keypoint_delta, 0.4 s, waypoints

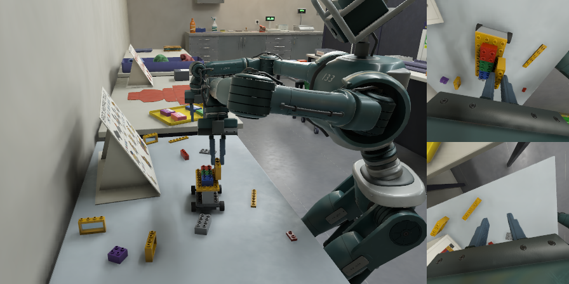R -64 433 1409, 0 100 0, 100 0 6, 40. L 12 402 900, 1 94 -35, 100 1 7, 14. Base. Camera 533, 0 36 93, 100 0 0

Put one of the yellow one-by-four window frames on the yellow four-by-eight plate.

R500500500 L494507501487501499514501501 B500500500
